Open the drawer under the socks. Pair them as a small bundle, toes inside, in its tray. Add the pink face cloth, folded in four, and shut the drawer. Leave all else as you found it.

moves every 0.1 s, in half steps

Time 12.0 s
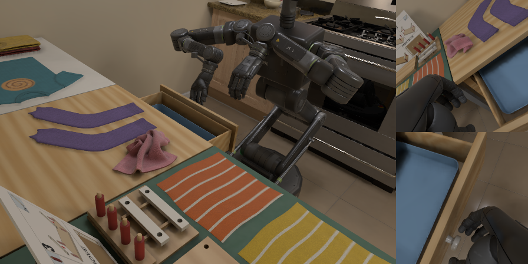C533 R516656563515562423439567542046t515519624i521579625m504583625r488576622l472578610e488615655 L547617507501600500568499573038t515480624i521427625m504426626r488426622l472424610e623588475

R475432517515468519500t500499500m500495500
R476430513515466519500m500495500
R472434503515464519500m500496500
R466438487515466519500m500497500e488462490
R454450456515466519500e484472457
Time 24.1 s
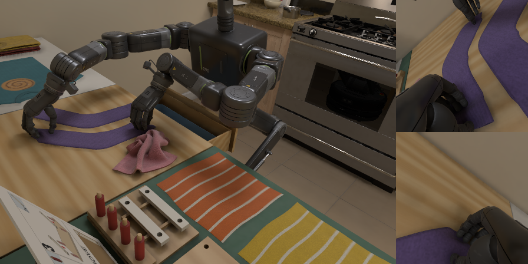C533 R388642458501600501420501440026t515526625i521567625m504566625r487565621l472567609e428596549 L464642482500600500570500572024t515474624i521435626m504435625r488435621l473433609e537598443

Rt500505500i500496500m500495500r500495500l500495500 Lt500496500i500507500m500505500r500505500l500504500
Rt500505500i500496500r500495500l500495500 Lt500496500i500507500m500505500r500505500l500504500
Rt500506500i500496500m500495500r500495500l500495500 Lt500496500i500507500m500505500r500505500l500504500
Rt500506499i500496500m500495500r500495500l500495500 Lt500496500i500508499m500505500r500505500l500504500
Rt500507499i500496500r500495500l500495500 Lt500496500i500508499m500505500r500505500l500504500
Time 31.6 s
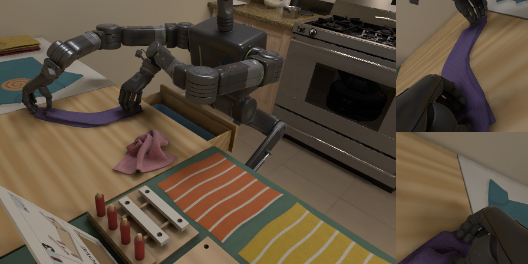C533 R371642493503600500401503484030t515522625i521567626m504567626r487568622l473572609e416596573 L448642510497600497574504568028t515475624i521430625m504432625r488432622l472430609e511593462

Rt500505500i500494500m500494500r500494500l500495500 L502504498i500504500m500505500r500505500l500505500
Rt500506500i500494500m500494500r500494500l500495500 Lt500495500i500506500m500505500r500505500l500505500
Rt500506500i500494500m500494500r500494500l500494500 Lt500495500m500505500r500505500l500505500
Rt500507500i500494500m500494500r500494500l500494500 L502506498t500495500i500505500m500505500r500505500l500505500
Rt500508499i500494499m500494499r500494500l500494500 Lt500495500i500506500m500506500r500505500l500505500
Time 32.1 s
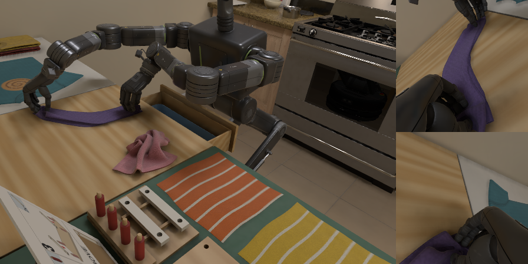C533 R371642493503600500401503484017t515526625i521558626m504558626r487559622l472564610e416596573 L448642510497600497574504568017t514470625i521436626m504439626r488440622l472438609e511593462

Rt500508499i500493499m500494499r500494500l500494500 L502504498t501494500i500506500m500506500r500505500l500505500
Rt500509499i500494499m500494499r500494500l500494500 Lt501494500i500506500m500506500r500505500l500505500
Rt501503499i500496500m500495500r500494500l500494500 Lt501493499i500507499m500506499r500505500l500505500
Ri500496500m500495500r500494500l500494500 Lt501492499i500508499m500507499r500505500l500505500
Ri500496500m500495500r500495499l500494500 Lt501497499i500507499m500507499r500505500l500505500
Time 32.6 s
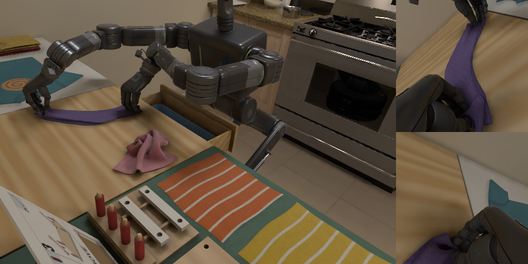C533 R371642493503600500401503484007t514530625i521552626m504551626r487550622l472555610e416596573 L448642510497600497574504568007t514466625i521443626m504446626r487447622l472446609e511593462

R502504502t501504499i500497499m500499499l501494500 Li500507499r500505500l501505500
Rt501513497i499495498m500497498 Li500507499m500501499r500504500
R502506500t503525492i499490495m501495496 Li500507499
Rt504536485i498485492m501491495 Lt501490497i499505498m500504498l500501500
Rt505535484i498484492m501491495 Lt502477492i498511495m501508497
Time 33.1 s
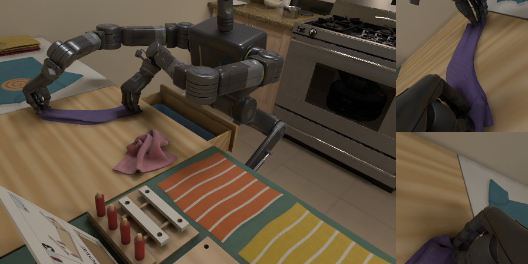C533 R371642493503600500401503484001t515534624i522549625m504549625r487547621l473549610e416596573 L448642510497600497574505568005t515467625i522447626m504447626r487452622l473451609e511593462

Lt504465485i498518491m501512495
R502506502t505535484i497482492m501490495 Lt505462482i498520490m501512494
hold
Rt505533484i497480490m502490495 Li499521490
Rt505533484i498478489m503489495 Lm502513494
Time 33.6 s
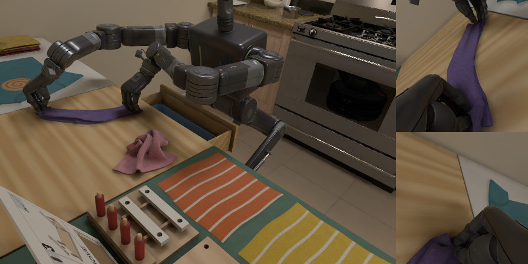C533 R371642493503600500401503484000t514538623i521551626m503549625r487547621l473549610e416596573 L448642510497600497574505568002t515465625i522447626m503448626r487453622l472451609e511593462

Lt505463482
Li498522490
hold
hold
R508496500502498500500 L502504502498502500500
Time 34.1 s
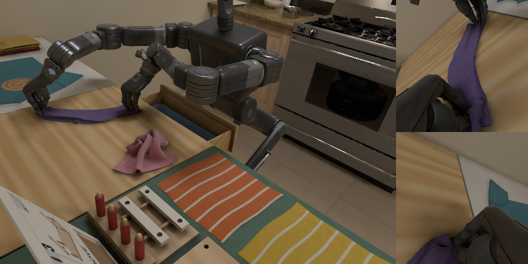C533 R371642493503600500401503484000t514539623i521551626m503546625r487547621l473549610e416596573 L448642510497600497574505568002t515464625i521447626m507448627r487453622l472451609e511593462

R518482501502496498500 L502502502498502502500
R536460499502492496500 L502498500498500504500
R550440500502490492500 L502496500498500504500
R566434498502488492500 L502494500496500506500
R576444499502486490500 L502494500494500506500
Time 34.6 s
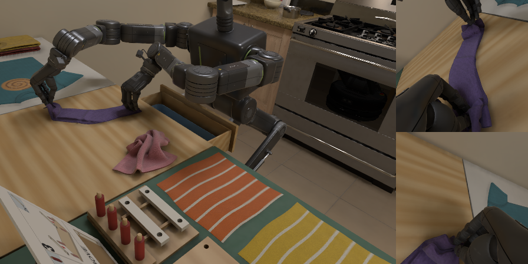C533 R381632493507600503403508477000t514541623i521552626m504543623r487547621l473549610e415591575 L448641510494600494574509567002t515464625i521446626m508447627r487453622l472451609e511592462

R586454497504484490500 L502496500494500506500
R590462497504484488500 L502498500496500506500
R594476497504484488500 L504498500496500506500
R596494498504484488500 L504498500496500506500
R596512498504484488500 L504498502496500506500
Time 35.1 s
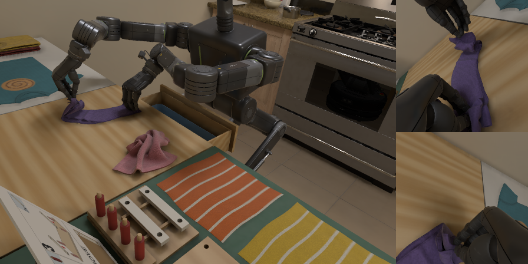C533 R403627493515599508408517465000t514541623i521552626m504543623r487547621l473549610e415588576 L448641510489599490573515567002t515464625i521446626m508447627r487453622l472451609e511592463

R594524497504484488500 L502500502496500506500
R586532497502486488500 L504500502496500504500
R574536499502490492500 L502500500496500504500
R560538498502492494500 L502498500
R550538498502494496500
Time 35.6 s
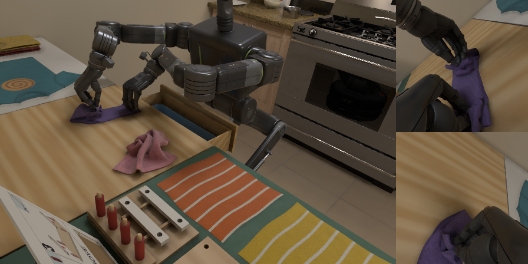C533 R420635493521597511413524457000t514541623i521552626m504543623r487547621l473549610e415592575 L448641510486598487573519566002t515464625i521446626m508447627r487453622l472451609e510591463

R536530499502496496500i497476489
R526520499
R514510501500498498500
Rt505530484
hold
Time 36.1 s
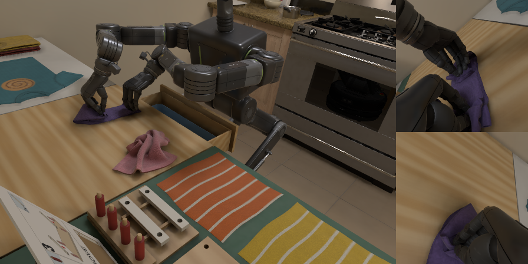C533 R425639493523597512414526455000t514541623i522551626m504543623r487547621l473549610e416595575 L448641510486598487573519566002t515464625i521446626m508447627r487453622l472451609e510591463

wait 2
R502496498t505528486i496478489m501496497r500501501l499501500 L504496500
R504494498t503514494i498495498m500505501r499510502l498507501
R504492500t501491501i499512500m499525505r498525503l497521501 L502494500
R502492500t501475502i499522499m499531503r499524500l500527500 L502492500
R498484502t501470502i499524498m500525502r501517499l501519499 L502492500
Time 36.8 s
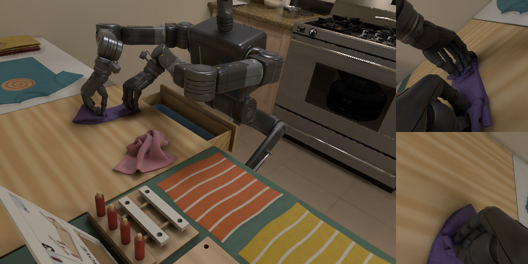C533 R425638493523597512414526455011t515536623i521561626m502562627r486567624l470566611e416594574 L448640510486598487573519566002t515464625i521446626m508447627r487453622l472451609e510591463

R494472504t500479501i499517499m502514498r502507498l501509499 L502494500
R490454506500500502500t500493500i500507500m502510498r501506499l501506499 L502492500
R484440507i500501500m501505499 L502490500
R476432509m500502500 L502488498
R470434511498500502500t500501500m500499501 L500486496500502500500
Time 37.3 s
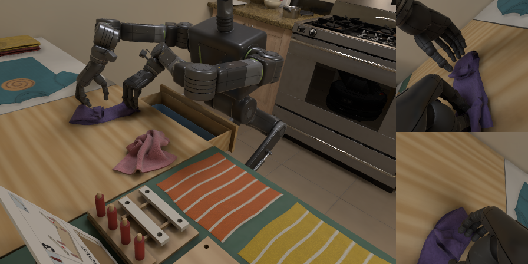C533 R421628494522597512414525455046t515516624i521577625m504578625r487577622l472579609e415589575 L448639510486598487573519566002t516464625i521446626m508447627r487453622l472451609e510590463

R449446518 L492478492500504500500
R433460524m500499500 L484470487502506498500
R417472529500498502500 L479466483502508496500
R409478531498498504500 L475464479504508496500e512478488
R407480533 L473462477504510496500
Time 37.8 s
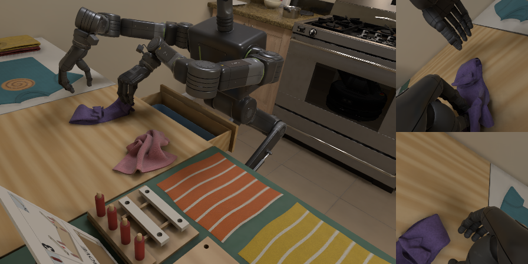C533 R404619499521597511414523454045t515517624i521577625m504577625r487577622l472579609e414586582 L444633507488599489576516563002t516464625i521446626m508447627r487453622l472451609e512587461

R409480537498500506500 L469462475504510496500
R416484549498500506500 L457468466504514494500
R424490561498498506500 L444474456506516492500
R433494572498498506500 L432482447506520490500
R443498576498498506500 L426488445506520490500e498502502
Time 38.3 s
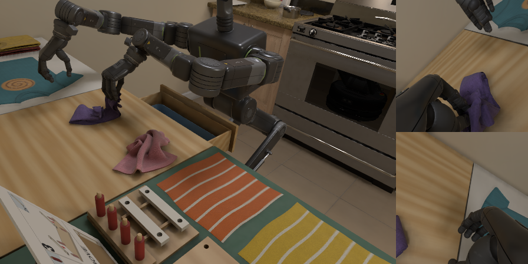C533 R384616511517598510414519453045t515517624i521577625m504577625r487577622l472579609e413586592 L432626498493600495584509554002t516464625i521446626m508447627r487453622l472451609e514585459

R451500572496498506500 L432500447506518492500e492506508
R462504563 L442512456506516494500
R470506553498500504500 L453528462504512496500
R478508545498500504500 L461534469502510496500
R485506533 L471532477502508498500
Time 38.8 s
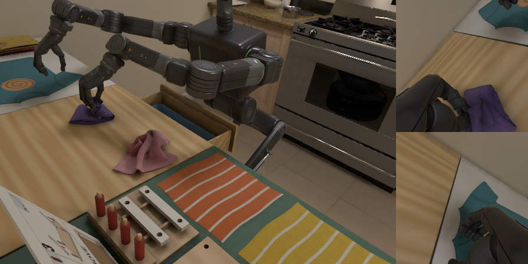C533 R374618525513599507414515452045t515517624i521577625m504577625r487577622l472579609e413588606 L419630488499600499590501543002t517464625i521446626m508448627r487453622l472451609e512588461

R489504526500500504500 L481522485
L490510492
R502498504500500502500 L498502496500500500500
hold
L504498500
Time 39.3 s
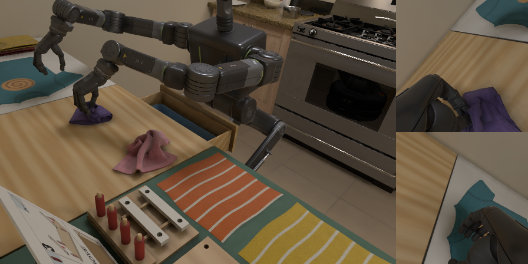C533 R372618529512599507414514452045t515517624i521577625m504577625r487577622l472579609e414589609 L416634486500600500591500541002t517464625i521446626m508448627r487453622l472451609e511591462

hold
hold
hold
L504496500
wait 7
R502496500t500495500i500504500m500505500r500505500l500505500 L502496500t503466484i498521491r500499500l500499500
R502494500t500490500i500510500m500510500r500511500l500510500 L502494500t501481492i499506497m497503496r499492500l499494501
R502492500t500485500i500515500m500515500r500515500l500514498 L502492500t499503499i500492499m497489499r499483501l499481501
R502490500t500482500i500515500m500517500r500517500l500514496 L502492498t498515500i500484499m497483499r500479501l500478500
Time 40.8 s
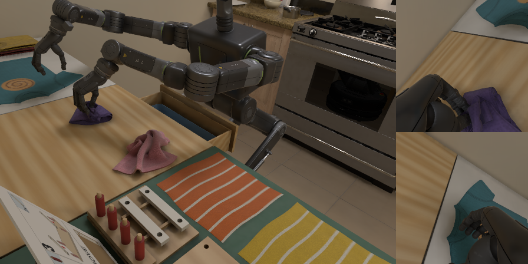C533 R372618529512599507414514452063t515508625i521586625m504586625r487587622l472590609e414589609 L416633486500600500591500541004t516462624i521443626m505444626r487446622l471445610e511590462

R502494500t500483500i500518500m500518500r501514500l500513494 L496492496t498517501i500483499m498486499r501486500l501482499
Rt500485498i500514499m500515500r501512500l500510495 L488494490t499515500i500487499m499489499r501492499
R504502500r500508500l500507496 L479492483t500505500i500496500r500495499l501496499
R504502500500502500500r500506500 L475488477t501500500m500498500
R502500500500506500500 L485472471500498500500t500498500l500499500
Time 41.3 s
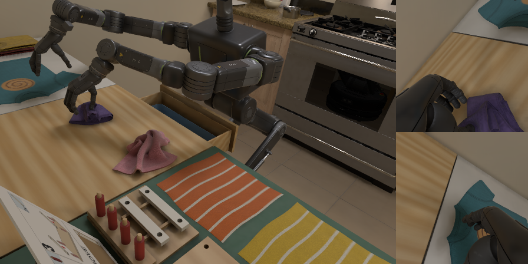C533 R372618529512599507413514452096t515488623i521604625m504606625r488605622l472602604e414589609 L412632483500600500591500541036t515479624i521428625m504428625r487429622l473426609e509590465

R504494500500512498500 L503454468500496502500
R508492496500518498500 L527440465498492502500e521466481
R514490491500522498500 L547438464498490502500e533464467
R527494479500524498500 L571448461498488502500e552470450
R539496469500524498500 L590464457498486502500e566482438
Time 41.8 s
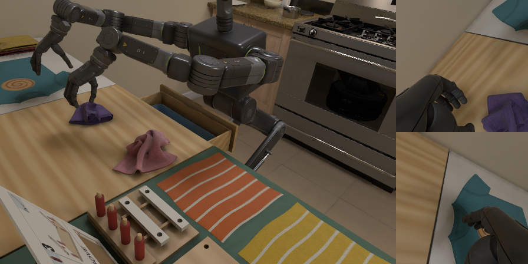C533 R374617527514599505408515465096t515488623i521604625m504606625r488607622l473602604e413588606 L418620475499600499588502547034t515478624i521428626m504429625r487428622l472426609e515583459

R547498462500524498500 L604474454498484502500e576488435
R552498458502524498500 L612480454498482502500e584492437
R554498458500526498500 L614480454498482502500e586492443
R554498458500526498500 L612482454498482502500e588494449
R556500456500526498500 L612484454500484502500e590498455
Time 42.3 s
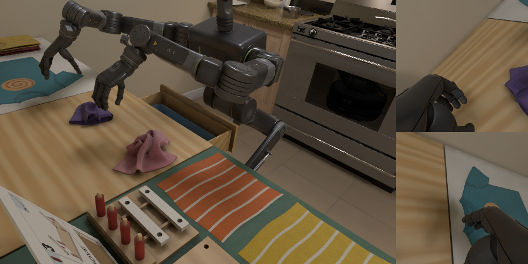C533 R386618517517599501403517485096t515488623i521604625m504606625r488607622l473602604e413587596 L443615464496600497581505559034t515478624i521428626m504429625r487428622l472426609e536581444

R562498450502526498500 L610488452500484502500e596500459
R572498443500528498500e507482430 L612494450500484500500
R578496437500528496500e513460428 L612500448498484500500
R580494435500530496500e521442425 L612504448498486500500
R583492433500530498500e529432421 L610504446498486502500
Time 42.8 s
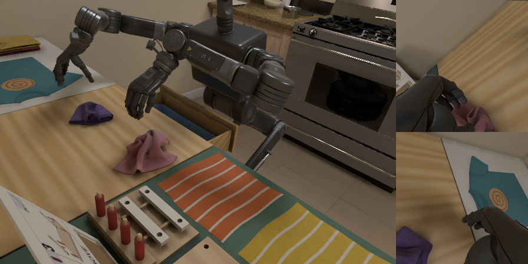C533 R402618504519598498402519507096t515488623i521604625m504606625r488607622l472602603e415580581 L469614452495600495573507568034t515478624i521428626m504429625r487428622l472426609e560582436

R583494433500530498500e537432417 L608506448498486502500
R578496437500528498500e543434420 L602506452498486502500
R562494450500524498500e540446435 L581502461500488500500
R545496468500518498500e530470451 L559502474500492500500
R523498485 L530500489
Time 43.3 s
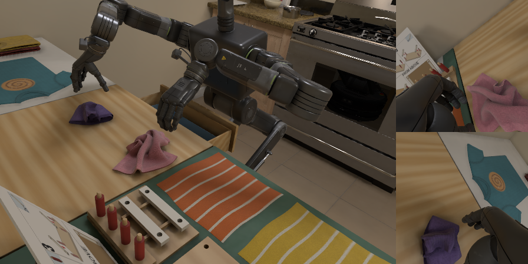C533 R419617490519598494406520528096t515488623i521604625m504606625r488607622l472602603e424566565 L491616442494600494565509575034t515478624i521428626m504429625r487428622l472426609e583585436

hold
hold
R500498502
hold
hold
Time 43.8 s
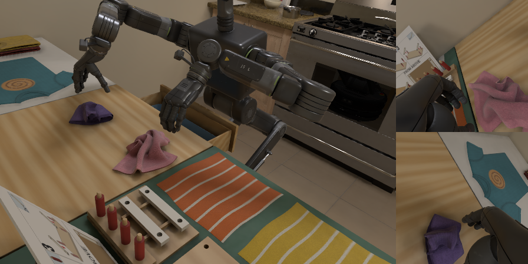C533 R420617489520598494407521529096t515488623i521604625m504606625r488607622l472603603e425566564 L492616441494600493565509576034t515478624i521428626m504429625r487428622l472426609e584585436

hold
R500498504 L498498502
hold
hold
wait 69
R496506502500506502500
